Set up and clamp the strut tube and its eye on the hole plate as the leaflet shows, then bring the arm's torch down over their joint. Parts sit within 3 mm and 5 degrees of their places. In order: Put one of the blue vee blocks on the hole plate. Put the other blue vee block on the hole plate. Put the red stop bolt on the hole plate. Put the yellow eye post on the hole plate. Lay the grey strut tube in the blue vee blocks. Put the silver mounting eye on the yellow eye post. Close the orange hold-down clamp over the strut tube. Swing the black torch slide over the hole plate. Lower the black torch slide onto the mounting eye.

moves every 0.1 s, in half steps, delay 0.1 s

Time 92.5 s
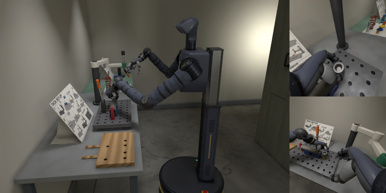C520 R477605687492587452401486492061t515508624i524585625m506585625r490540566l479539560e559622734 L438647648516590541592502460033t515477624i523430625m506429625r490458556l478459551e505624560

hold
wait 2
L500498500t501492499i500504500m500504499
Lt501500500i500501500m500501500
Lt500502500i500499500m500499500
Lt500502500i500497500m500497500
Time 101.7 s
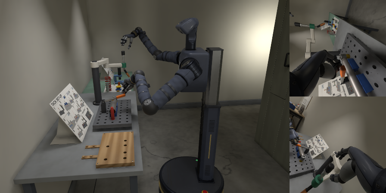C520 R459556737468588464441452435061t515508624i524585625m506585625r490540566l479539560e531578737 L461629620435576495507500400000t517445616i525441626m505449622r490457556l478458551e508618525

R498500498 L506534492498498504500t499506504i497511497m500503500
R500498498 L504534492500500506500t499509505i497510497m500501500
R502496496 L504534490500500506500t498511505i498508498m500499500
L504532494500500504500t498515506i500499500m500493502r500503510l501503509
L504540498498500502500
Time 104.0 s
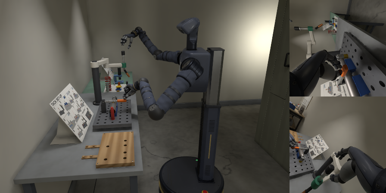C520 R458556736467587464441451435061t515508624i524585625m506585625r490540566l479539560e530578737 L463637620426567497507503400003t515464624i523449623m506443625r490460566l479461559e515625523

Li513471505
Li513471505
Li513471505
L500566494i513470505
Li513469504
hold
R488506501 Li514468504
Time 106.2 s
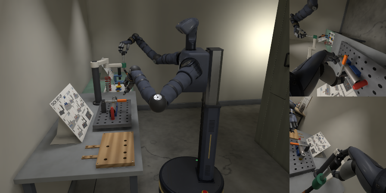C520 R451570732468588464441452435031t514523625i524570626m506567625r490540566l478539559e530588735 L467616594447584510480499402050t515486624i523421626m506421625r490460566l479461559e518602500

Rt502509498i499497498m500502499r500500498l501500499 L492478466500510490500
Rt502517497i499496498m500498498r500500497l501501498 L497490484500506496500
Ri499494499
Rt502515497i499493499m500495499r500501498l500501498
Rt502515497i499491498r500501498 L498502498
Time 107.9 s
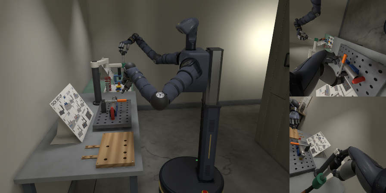C520 R451570732469588464441453434027t514524624i524569626m506564624r490541560l478540554e530588735 L467612588452587513473500404050t515486624i523421626m506421625r490460566l479461559e520598497

Rt504529490i498484495m500491496
hold
Rt504531489i498483495m499490495r500500499
R502500492498502502500
R515498471498512502500t504533488i497482494m500489495l500500499
R530498447500522502500
R539498428500526502500t504534487i497480493m500489495
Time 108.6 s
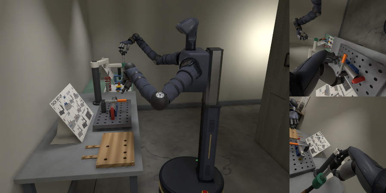C520 R452570730467588465439452437026t515526624i524569626m505563624r490542559l479541553e532591736 L466613587452587513473500404050t515486624i523421626m506421625r490460566l479461559e520598497

R540498418498528500500
R534498413498530500500t504535486i497478493m500488495r499501499
R530498411498530502500t504536486i497477493m500488495
R524498409498528504500t504537484i497477492m500487494l500501499
R518498409498528502500
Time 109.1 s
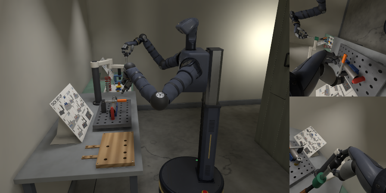C520 R461570710459588476424453456025t516526624i524570626m505563624r490542558l479541553e544602739 L466613587452587513473500404050t515486624i523421626m506421625r490460566l479461559e520598497

R510498410500530502500t503538483i497475491r500500499
R504498408500530502500
R498500408500530502500t503539482i496473490m501487494
R492500408500528502500
R486498409500528502500t502540482i495471490r500501499l500500499
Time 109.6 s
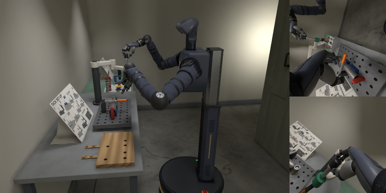C520 R463571688454588489414453480023t517528624i525571626m505561623r490542557l478542552e539601737 L466613588452587513473500404050t515486624i523421626m506421625r490460566l479461559e520598497

R480498409500530502500
R476498411500530502500
R470498417500530502500
R461498432502534502500t505535483i498469488
R461498444502534502500t509524487i499474491m499489496
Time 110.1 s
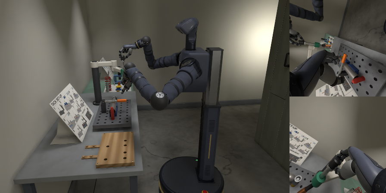C520 R457570667453588502412453505001t511545618i521567625m506555620r490543556l478542551e517596720 L466613587452587513473500404050t515486624i523421626m506421625r490460566l479461559e520598497

R458496456502536502500t504517491i499486495
R452498466502536502500t503514493i497489496m499489496
R443500475502538500500t503511495i498490497m500492497
R439502481502538500500t500478509i501506503m501507504r500497510l501497509e470442455 L498502500
R449502486502532500500t500475509e481420479
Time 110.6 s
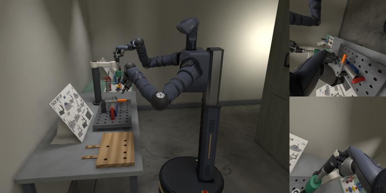C520 R445570657455588517419452533000t515551617i523554623m505554622r490543556l478542551e504589702 L467612587452587513473500404050t515486624i523421626m506421625r490460566l479461559e520598497

R472498495502518500500t500473508e492444496
Rt502482503r500500502l500500502
Rt503491501
Rt503497500
Rt503501499i500501500m500501500
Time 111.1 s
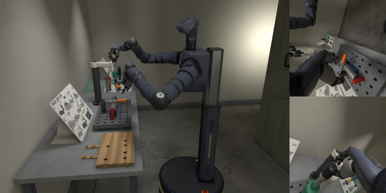C520 R439570655458588524424452543024t514522627i524560626m506560625r490540566l478539560e502579700 L467613587452587513473500404050t515486624i523421626m506421625r490460566l479461559e520598497

R502496504t503494498i500510500m500510500
R508492508t503485497i500518500m500518500e504488510
R514488507500498500500t502479497i500520500m500520500e507482520
R520490501500494500500t499491499e509480522
R524490495500492500500t498501501e507482516
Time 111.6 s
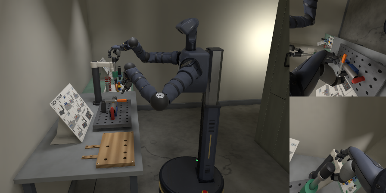C520 R440569656458588524424452543052t517509624i524576626m506577626r490540566l478539560e502577702 L466613587452587513473500404050t515486624i523421626m506421625r490460566l479461559e520599497

R524490493500492500500t498506501e505486514
R523494489500492500500e506486510
R521496489500492500500t500503500e505490512
R515496485500494500500t500501500e502488504
R509496480500496500500
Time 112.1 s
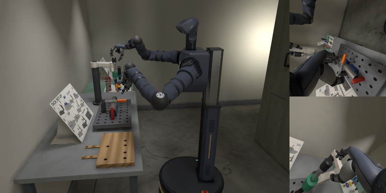C520 R446567654456587521421451537057t515510624i524582626m506583625r490540566l478539560e504573706 L466613587452587513473500404050t515486624i523421626m506421625r490460566l479461559e520598497

R501500478
R493502478
R489502477
R491504478t500502500i500498500m500498500
R493506484t500506500m500497500
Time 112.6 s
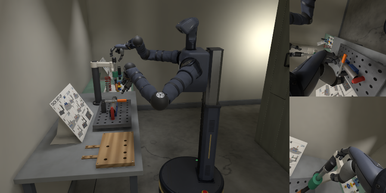C520 R446567649456587520420451536056t515511624i524582626m506583625r490540566l478539560e502571702 L466613587452587513473500404050t515486624i523421626m506421625r490460566l479461559e520598497

R495508488t500501500i500499500m500498500
R496510492t500501500i500499500
R496512494t500499500
R498508496
hold
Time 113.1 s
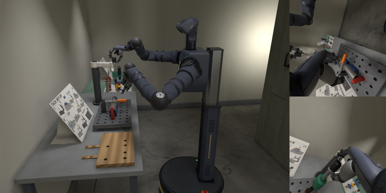C520 R444569645456587520420451536052t515514624i524580626m506580626r490540566l478539560e501572699 L466613587452587513473500404050t515486624i523421626m506421625r490460566l479461559e520598497

hold
Rt500507500i500493500m500493500
Rt500512500i500488500m500488500
Rt500512500i500487500m500488500
Rt500511500i500486500m500487500
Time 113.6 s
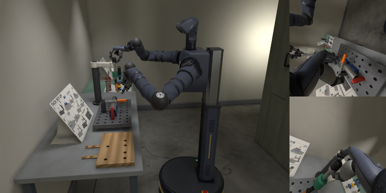C520 R444570645455587520420451536035t515521625i524572626m506572626r490540566l478539560e501573699 L466613587452587513473500404050t515486624i523421626m506421625r490460566l479461559e520598497

Rt500499499i500498499m500499499
Rt501513497i499493498m500493497r500500499l501500499
Rt503530489i497486494m500486493r500500497l501501498
R502498500500498500500t505544481i497478492m499479490l501500497
Rt505542481r500500497l501500497
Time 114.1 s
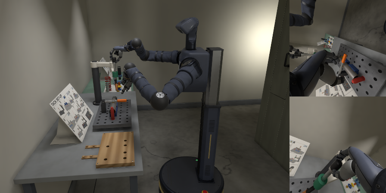C520 R444570645456588520420452535028t515525624i524567625m506569625r490540564l479539558e501573699 L466613587452587513473500404050t515486624i523421626m506421625r490460566l479461559e520598497

Rt505542481i497477492m499478490r500500497l501500497
hold
Rr500500497l500500498
Rt506541481m500478490l500500498
hold
Rr500501498l500501498
hold
hold
Ri496477491r500501498l500501499
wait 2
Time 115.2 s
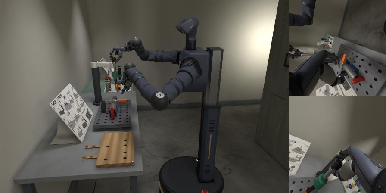C520 R444570645456588519419452535027t514526624i523566626m504568625r490542556l478541551e501573699 L466613587452587513473500404050t515486624i523421626m506421625r490460566l479461559e520598497

Rr499502499l500501499
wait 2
R511498513500496502500
R521498523500490502500
R525498531500488502500
R525498533500490504500
R523498533502490504500
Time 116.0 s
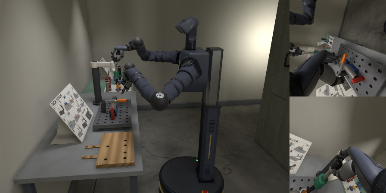C520 R447570648456588516417453530027t514526624i523566626m504568625r490543556l478542550e503574705 L466613587452587514473500404050t515486624i523421626m506421625r490460566l479461559e520598497

R519498531502490502500e524500543
R517498533500490502500
R517498533500490502500
R516498535500490502500
R513498533500492502500
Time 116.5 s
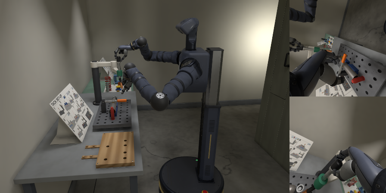C520 R452570655454588512415452521027t514525624i523566626m504568625r490543556l478542550e510576715 L466613587452587514473500404050t515486624i523421626m506421625r490460566l479461559e520598497

R501498524500500502500
R489498514500508504500
R480498501500514504500
R472498493500518502500
R468498491500520502500
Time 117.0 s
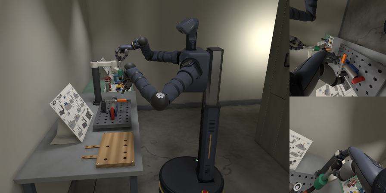C520 R452570658454588512415452521027t513525624i523566625m504568625r490543556l478542550e511577718 L467613587452587514473500404050t515486624i523421626m506421625r490460566l479461559e520598497

R468498491502522504500
R468498491502522504500
R468498493500522504500
R468498495500522504500
R468498495502520504500
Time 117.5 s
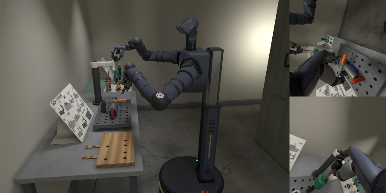C520 R444570656457588520420453536027t514525624i523566625m504568625r490543556l478542550e505574707 L466613587452587513473500404050t515486624i523421626m506421625r490460566l479461559e520598497

R472498497502518504500
R478498499500514504500e491484478
R488498499500508502500
R496498502502504502500
R500498502
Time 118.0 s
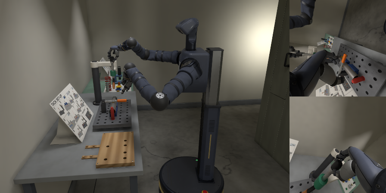C520 R438570655460588525426453547027t514525624i523566625m504568625r490543556l478542550e502571700 L466613587452587513473500404050t515486624i523421626m506421625r490460566l479461559e520599497

hold
R500500502
R500514500
R500530500
R498548500
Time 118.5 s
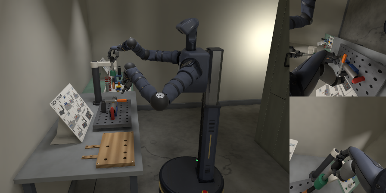C520 R438571654460588526426452548027t514526624i523566626m504568625r490543556l478542550e502571700 L467613587452587514473500404050t515486624i523421626m506421625r490460566l479461559e520599497

R498556500
R498554500
R498550500
R498542500
R498534500
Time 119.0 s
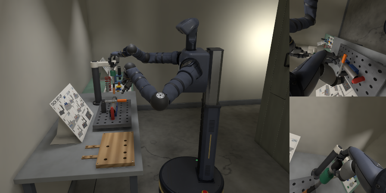C520 R438582654460588526426452548027t514526624i523566626m504568625r490543556l478542550e502578701 L467613587452587514473500404050t515486624i523421626m506421625r490460566l479461559e520599497

R498526500
R500524500
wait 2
Rt507540482i497475490m501477489
hold
Rt505531489i498481494m501482493
Rt502511497i500493498m501494498
Rt500499500i501501500m500501500
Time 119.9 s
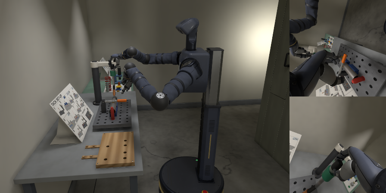C520 R438585654459588526426452548027t513526623i523567626m504569626r490543556l478542550e503581702 L467613587452587513473500404050t515486624i523421626m506421625r490460566l479461559e520599497

Rt500498500i500502500m500502500
Rt500497500i500503500m499502500
Rt500496500i499503500m499503500
Rt501494500i500505499m501505499r500498504l501498504
Rt502495501i500503500m502502500r500499504l500499503
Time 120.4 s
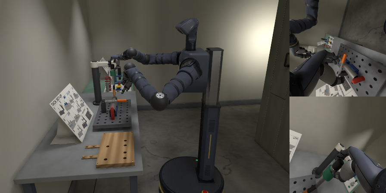C520 R438587654459587526426452547036t513521623i523572626m503573626r490543556l478542551e503582702 L466613587452587513473500404050t515486624i523421626m506421625r490460566l479461559e520599497

R502498498t502495501i501504500m502503500r500498507l501498506
R508480494t501492501i501510500m501508500r500499504l500499503e498484498
R517456487t500493500m501508500r500500504l500500502e496448498
R527438487i500506500r500500502l500500502e502404504
R530432495500498500500t500498500r500500502e513392517
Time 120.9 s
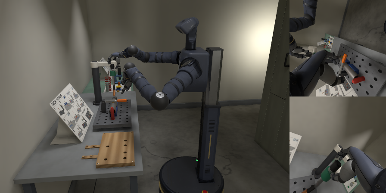C520 R440581653459587526426451547056t515511624i524583625m506582626r490541563l478540556e502577702 L466613587452587513473500404050t515486624i523421626m506421625r490460566l479461559e520598497

R525430519500490500500t500498500i500502500m500503500r500500502e530406539
R520436539500482498500t500498500r500500502l501500502e541438558
R514450547498482498500r500499501e541468560
R508466540498486500500e532492548
R503482524500492500500
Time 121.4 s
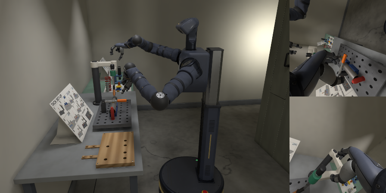C520 R445565660457587522422452539061t515509624i524585625m506585626r490540566l479539559e510557712 L467613587452587513473500404050t515486624i523421626m506421625r490460566l479461559e520598497

R502492508500496500500
hold
hold
R500500502
hold
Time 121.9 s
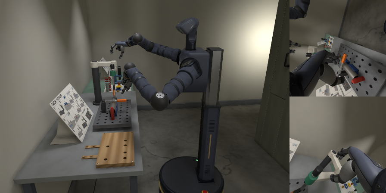C520 R446563662456587520421451537062t515509624i524585625m506586626r490540566l479539559e512557716 L466613587452587513473500404050t515486624i523421626m506421625r490460566l479461559e520598497

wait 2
R502500500
R506500500
R508498502
R506498500
hold
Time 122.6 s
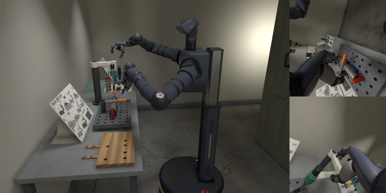C520 R446563662456587520421452537062t515509624i524585625m506586626r490540566l479539559e513557716 L466613587452587513473500404050t515486624i523421626m506421625r490460566l479461559e520598497

hold
R500500500
hold
hold
hold
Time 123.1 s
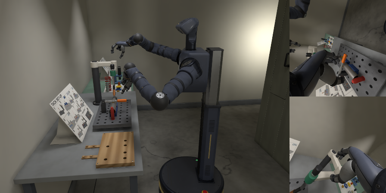C520 R447563662456587520421451537062t515509624i524585625m506586626r490540566l479539559e513557717 L466613587452587513473500404050t515486624i523421626m506421625r490460566l479461559e520598497

hold
hold
hold
hold
hold
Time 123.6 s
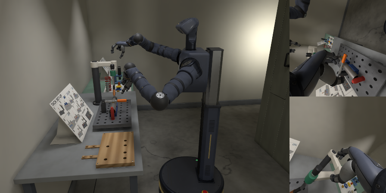C520 R447563662456587520421452537062t515509624i524585625m506586626r490540566l479539559e513557717 L466613587452587513473500404050t515486624i523421626m506421625r490460566l479461559e520598497

done
